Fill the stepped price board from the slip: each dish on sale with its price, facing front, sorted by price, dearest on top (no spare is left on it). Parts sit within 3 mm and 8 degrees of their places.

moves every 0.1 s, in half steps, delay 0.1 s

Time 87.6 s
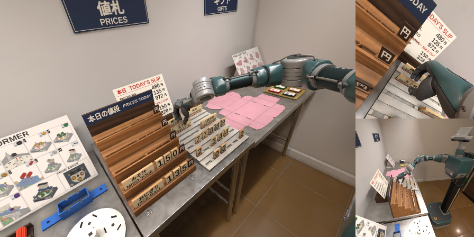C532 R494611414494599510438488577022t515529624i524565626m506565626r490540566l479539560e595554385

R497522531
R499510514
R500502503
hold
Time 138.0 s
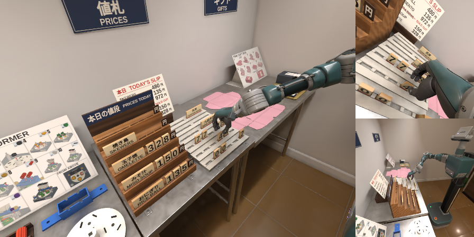C532 R538619400493599511438487577022t515529624i524565626m506565626r490540566l478539559e636550378

hold
R500498497
R500500497
R499510496498500501500
R499520496
R499524496
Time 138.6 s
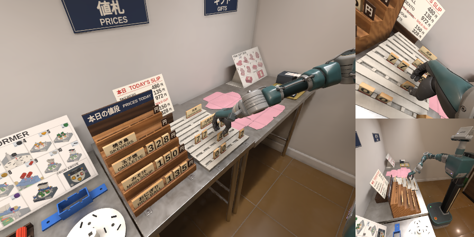C532 R537621400493599510438487577022t515529624i524565626m506565626r490540566l478539559e636551378

R499522496t500502500i500497500m500497500
R500514497i500498499m500498499
Rt501508498i500496499m500496498r500500499l501500499
Rt500501500i500499500m500499500r500500501l501500500
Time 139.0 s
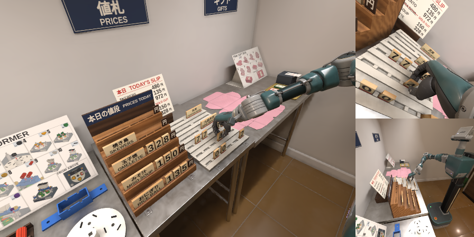C532 R538625400493599510438487577015t515532624i523563625m506562624r490540566l479539559e635553378

Rt500503499i500498500m500498500r500500499
Rt499498501i500500501m500500501r500500501l500500501
Rt500502501i500496501m500496501
Rt500502501i500496500m500496500
Rt500504500i500493499m500495499
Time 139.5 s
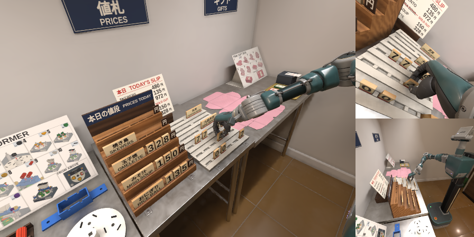C532 R538625400493599510438487577009t515534624i524559626m506558626r490540567l479539560e635553378

Rt500505500i500494500m500494500
Rt500503500i500495500
Rt500504499i499498499m500499499r500500499
Rt501511496i499496498m499497497r500500497l500500498
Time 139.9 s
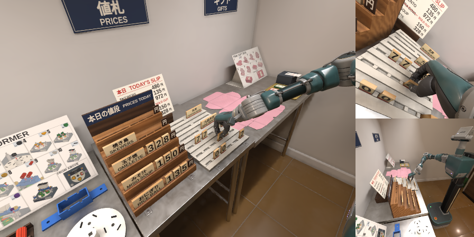C532 R538625400493599510438487577005t515535625i524555626m507555626r490540566l479539560e635553378

Rt502518493i498494497m499495496l501500497
R497496497i498492496m499493496r500500497
R496476495t502517494i498491496m500491496r500500497l501501497
R491452495t502516494r500500497
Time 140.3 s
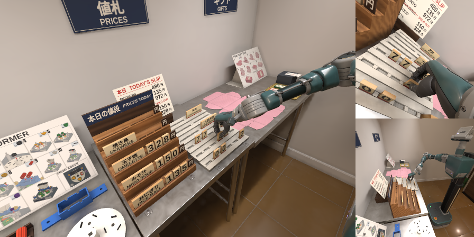C532 R537623400493599511438487577003t515538624i523556625m506556625r490540563l479539556e635552378

R473434489r500500497l500500498
R452426482m499492496r500500497l500500498e463474517
R433428474500500497500
R421432469r500501497l500501498
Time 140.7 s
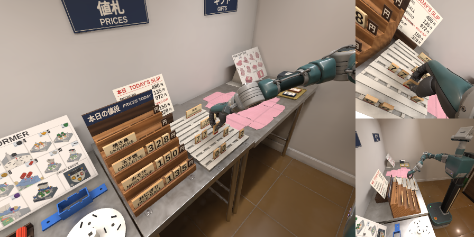C532 R528608397493599510438487577003t515538624i523555625m507555625r490540559l479540554e628547381

R414436467
R411438466
R411440466r500501499l500501499e406472514
R410444465500500500500
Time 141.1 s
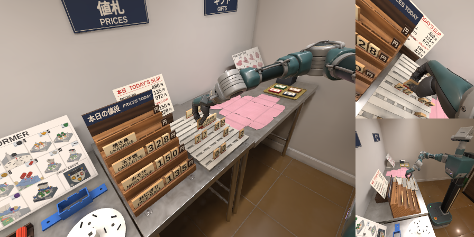C532 R509595390494599510438488577003t515538624i523555625m507555625r490541557l478541552e608543386

R406450463499500498500
R403458463r499501499
R399470464e396484486
R396480463e391486477
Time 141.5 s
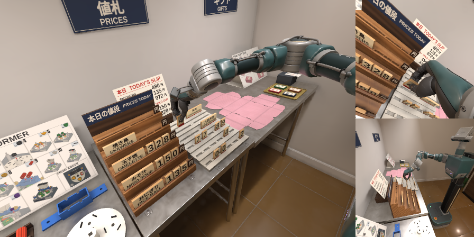C532 R484585382495599509438490578003t515538624i523555625m507555625r490542556l478542551e585539384

R396492463e394494470
R397500465e403504466
R404510470e406510460
R416514473e419512460
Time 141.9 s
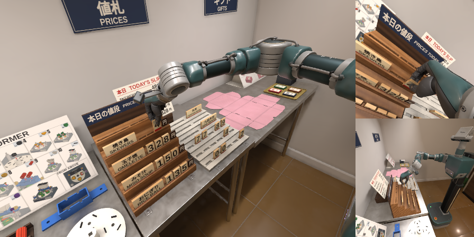C532 R465586376495599509438490578003t515538624i523555625m507555625r490542556l478542551e563538377

R438514481
R460510486
R484504493
R496500495498500501500
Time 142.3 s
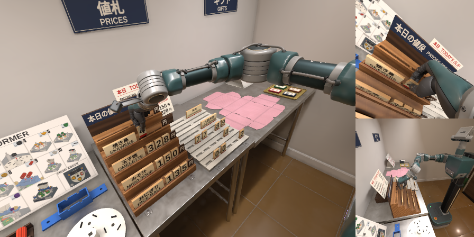C532 R455588373495599509438490578003t515538624i523555625m507555625r490542556l478542551e554540372

hold
hold
hold
R500504500
R498508501500498500500
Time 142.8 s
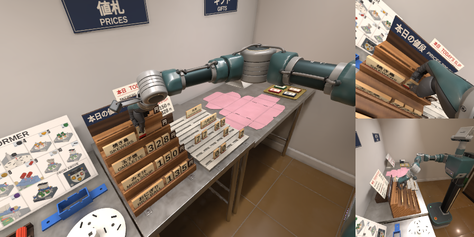C532 R455588373494600508438490578003t515538624i523555625m507555625r490542556l478542551e554540372

R500510500
R500510497
R500510497
R500510497
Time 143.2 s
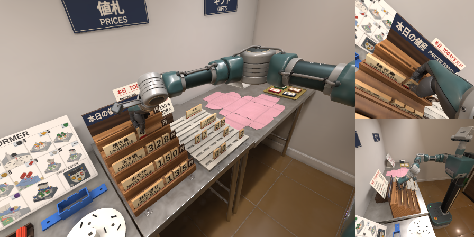C532 R455590373494600508437490577003t515538624i523555625m507555625r490542556l478542551e555542372

R500510497
R500508497
R500508497
R502512499
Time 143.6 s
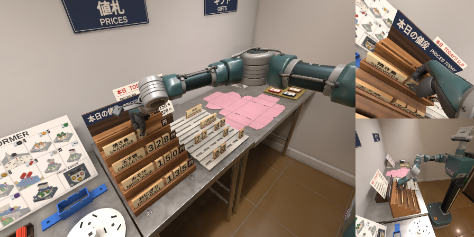C532 R455592373494599508437490577003t515538624i523555625m507555625r490542556l478542551e554543372

R500500497
hold
R499500498
hold
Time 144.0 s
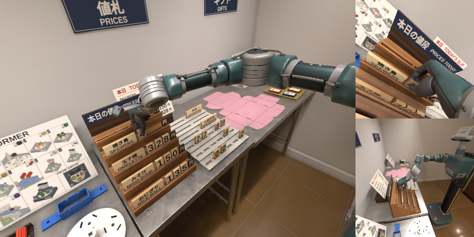C532 R455592373494600508437490577003t515538624i523555625m507555625r490542556l478542551e554543372

hold
hold
R502500499t501511496i499494498m499494497r500501500
Rt500503499i500498499m500498499r500501500
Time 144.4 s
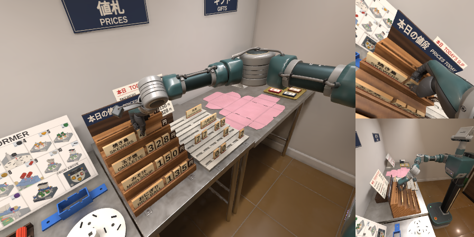C532 R455592373494600508437490577003t515537624i523555625m507555625r490542556l478542551e554543372

Rt500499500i500501500m500501500r500499500
Rt500499500i500502500m500501500r500499500
Rt500499500i500502500m500502500
Rt500498500i500502500m500503500
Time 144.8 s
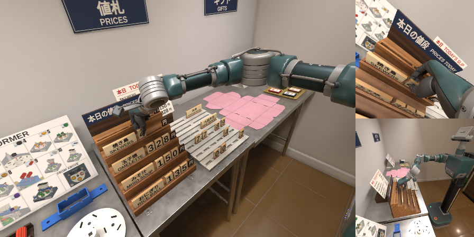C532 R455592374494600508437490577007t515535624i524558625m507557625r490542556l478542551e555543372

Rt500497500i500503500
Rt500498500m500503500r500500502l500499501
R499494496i500502500r500499504
R499478496l501497503
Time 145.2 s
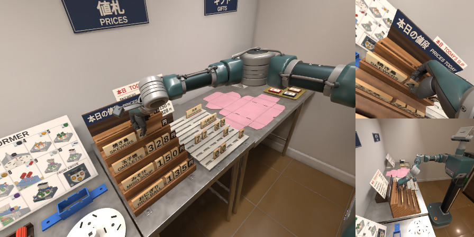C532 R455592373494600508437490577013t515533624i524560625m507561625r490541558l478541552e555543372

R502464499l501498503
R518462509r500500502l501499505
R539468523t500496500i500504500m500504500r500500502
R565476535r500500502e560484533
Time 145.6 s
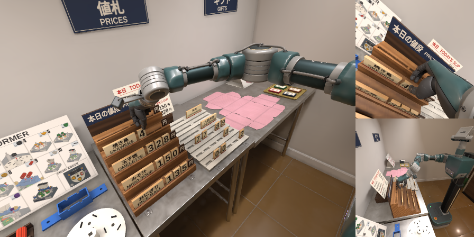C532 R459584376494599508437490577015t515532624i524562625m507562625r490541562l479539557e559539375

R584486540t500496500r500500502l500500502
R595498541r500500502
R600510540r500500502
R598520542502500499500r500500502e602512528
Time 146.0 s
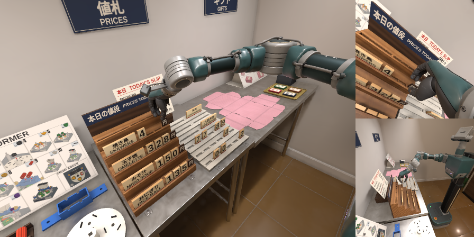C532 R479584385494599508437490577022t515528624i524565625m507565625r490540564l478539559e579539383

R595528541e602514521
R591538542500500500500e598516513
R590544545e597518506
R588548545501502502500
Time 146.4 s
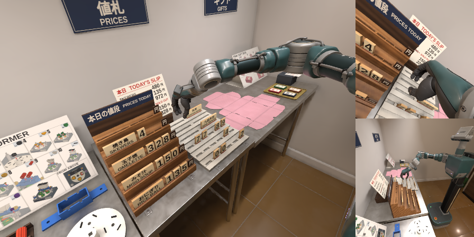C532 R499592395493599509437489577022t515528624i524565625m507565625r490540566l478539559e601542386

R583550546
R582552547502500499500
R582554547502500499500e586516485
R583554546e577514481
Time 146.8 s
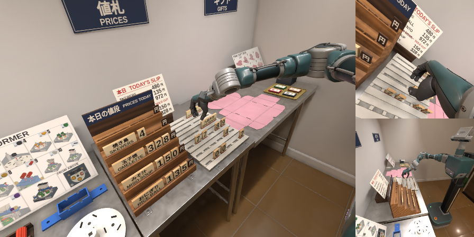C532 R520605407493599510438488577022t515528624i524565625m507565625r490540566l478539559e619547384

R581554546e573510479
R572550542e560512479
R562544535e547506482
R546532525
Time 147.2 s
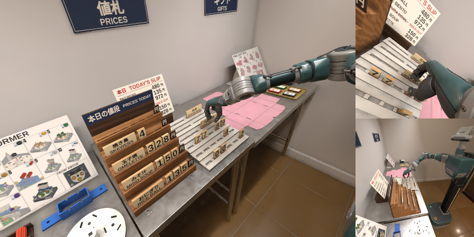C532 R534614416493599510438488577022t515528624i524565625m507565625r490540566l478539559e633549379

R530518515501500502500
R512506506
hold
hold
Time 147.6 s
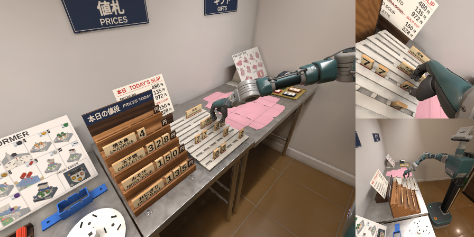C532 R538617418493599511438487577022t515528624i524565625m507565625r490540566l478539559e636550378

R500500497
R500502497
R499512496
R498520494
R499524496502500499500
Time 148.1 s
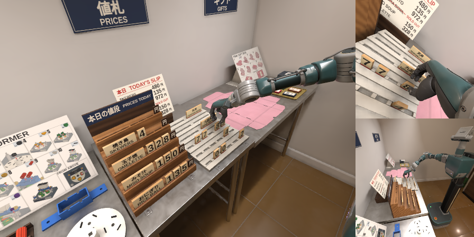C532 R538619418493599510438487577022t515528624i524565625m507565625r490540566l478539559e635551378

R499520498t500503500i500497500m499497500
R499512498t500502500i500499500m499499500
R500504497t501508498i499497499m500497499r500500499l501501499
Rt500501500i500499500m501500500r500500501l500500501
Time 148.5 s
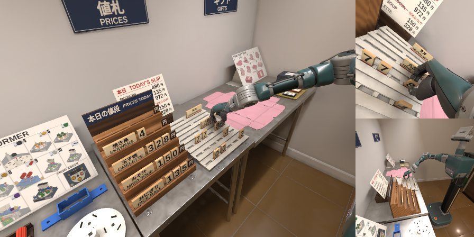C532 R538623418493599511438487577016t515532624i523563625m506563625r490540565l479539559e634552378

Rt500504499i500497499m500498499r500500499l501500500
Rt499498501i501500501m500499501r500500501l500500501
Rt500502501i500497501m500496501
Ri500497501
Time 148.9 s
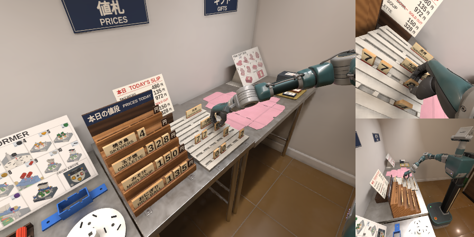C532 R538623418493599511438487577012t515533624i524560626m507560626r490540566l479539560e634552378

Rt500504500i500494500m500495500
Rt500505500i500493500m500494500
Ri500493500m500494500
Rt500501499i499497499m500499499
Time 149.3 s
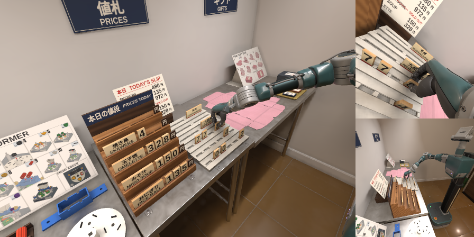C532 R538623418493599511438487577005t515535625i524555627m507555626r490540566l479539560e634552378

Rt501509497i499496498m499497498r500500499l500500499
Rt502516494i498494496m499495496r500500497l501500497
Rt502519493i498492496m499493496
R497494497t502517494r500500497l501501497
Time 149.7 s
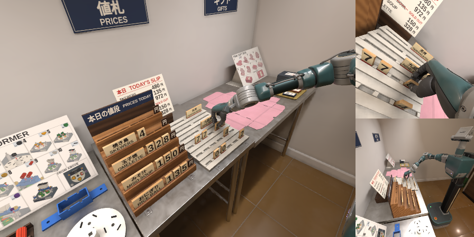C532 R538623418493599511438487577003t515537624i524555625m506555625r490540564l479539557e634552378

R496476495i498491497m500492497r500500497
R491456492r500500497l500500498
R478444482r500500497l500500498
R459440471
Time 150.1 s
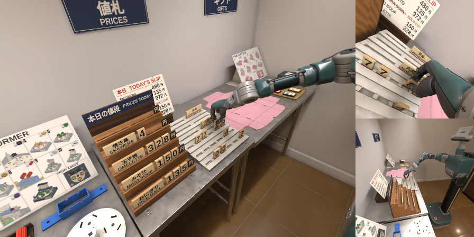C532 R536615416493599511438487577003t515537624i524555626m507555625r490540560l479540555e634550379

R439436459r500501497l500501498e455482518
R427436451499500498500e441476522
R420440446r500501498l500501498
R419444447
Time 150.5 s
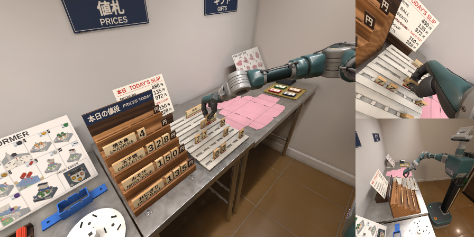C532 R520602407493599510438488577003t515537624i524555626m507555625r490541557l478541552e622546383

R419448444499500498500r500501499
R415450443
R412456442e407478509
R411462441t502517494r499501499l500501499
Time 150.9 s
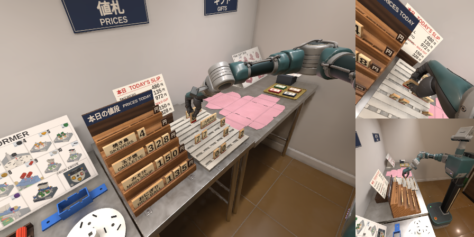C532 R502591395494599509438489577003t515537624i524555626m507555625r490542557l478541552e602542386

R409468442500500500500
R408474443
R405484446e396488479
R403492453500500500500
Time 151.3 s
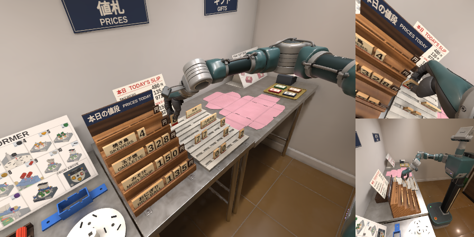C532 R481586384494599509438489578003t515537624i524555626m507555625r490543556l478542551e580540383

R407500465
R420508477
R442512488
R463510496
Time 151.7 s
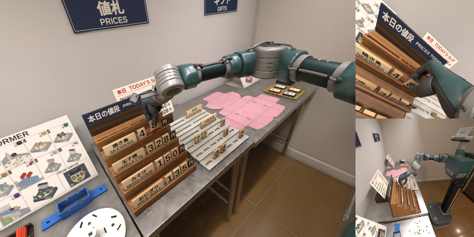C532 R464587378495600508438490578003t515537624i524555626m507555625r490543556l478542551e563541377

R484504500
hold
R500498497
hold
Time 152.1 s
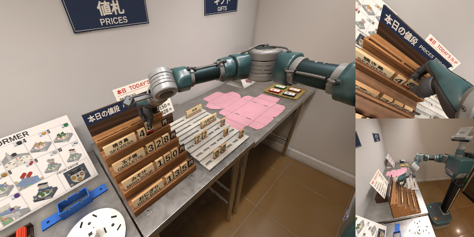C532 R462588379494599509438490578003t515537624i524555626m507555625r490543556l478542551e562541376

hold
hold
R499500496
R498500494
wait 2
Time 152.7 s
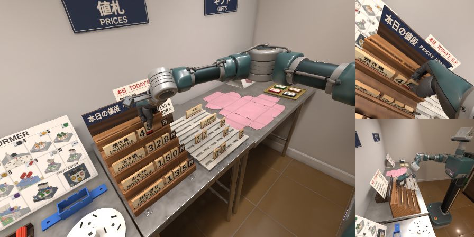C532 R462588378494599509438490578003t515537624i524555626m507555625r490543556l478542551e561541376

hold
R502500499500498500500
R502504499500496500500
R502508499500496500500
R500510497
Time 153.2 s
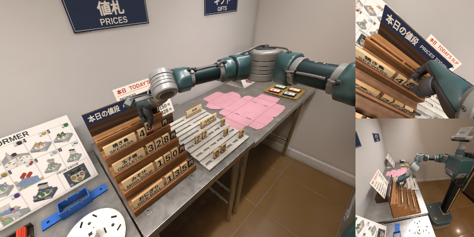C532 R462589379494599508436490576003t515537624i524555626m507555625r490543556l478542551e562542376

R500510497
R500510497
R500510497e500498500
R500508497
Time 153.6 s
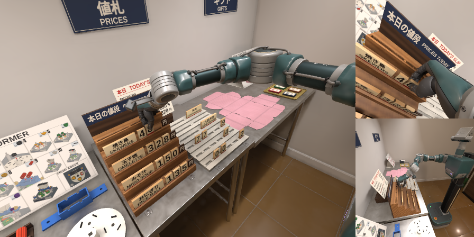C532 R462592379494599508436490576003t515537624i524555626m507555625r490543556l478542551e562543376

R500506497
R500510497
R500510497
R500500497
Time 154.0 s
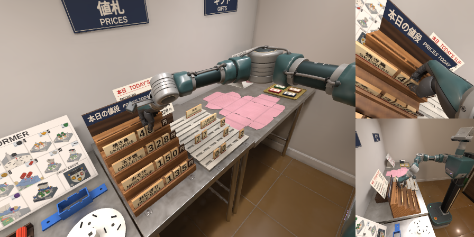C532 R462592379494599509436489576003t515537624i524555626m507555625r490543556l478542551e562543376

hold
hold
R500500497
hold
